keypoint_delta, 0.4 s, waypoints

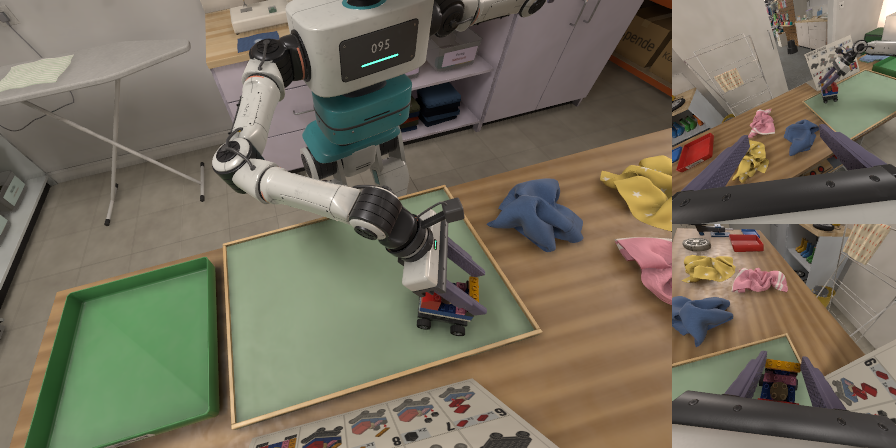R 200 539 235, 68 71 -16, -23 0 -97, 63. L 483 266 745, 0 55 -84, -99 13 8, 128. Base. Camera 674, -8 80 59, 100 9 0

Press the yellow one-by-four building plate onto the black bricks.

R500508501497500490501500509 L500500500 B499500500
